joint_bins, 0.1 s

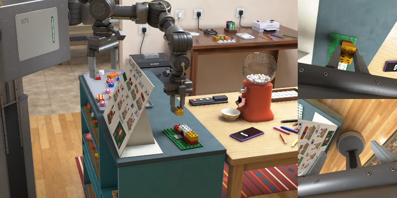R joints 142 -1 -130 108 -36 38 -161, 456 -38 363, 0 0 -100, 0 -100 0, 110. L joints 89 44 -108 89 -71 0 97, 537 366 101, -1 0 -100, 62 78 0, 30. Torso joints 772. Base. Camera 1295 -1184 803, -47 81 -36, 86 51 2

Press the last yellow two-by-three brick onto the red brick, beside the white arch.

128 128 128 128 128 128 128 255 127 126 128 125 129 128 128 0 128 128 128 128
